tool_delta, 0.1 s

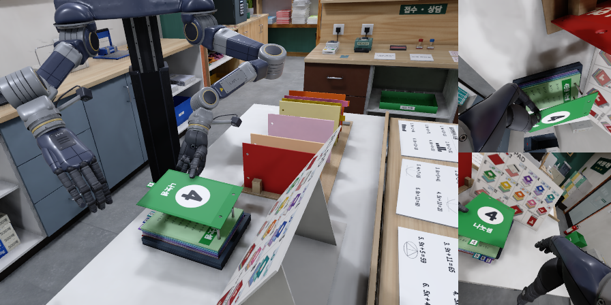R -314 374 547, 0 100 0, 77 0 -64, 96, tips 15 -12 123, 21 106 124, 4 106 125, -13 107 122, -28 104 102. L -123 448 692, -12 9 -99, 19 -97 -11, 0, tips 15 -41 124, 17 -51 125, 7 -45 62, -10 -43 56, -22 -42 51. Base. Camera 562, -3 48 87, 100 6 0

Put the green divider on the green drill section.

R500500500 L502489501499496502500t505479491i504521490m500501501r500501500l500500500 B500500500
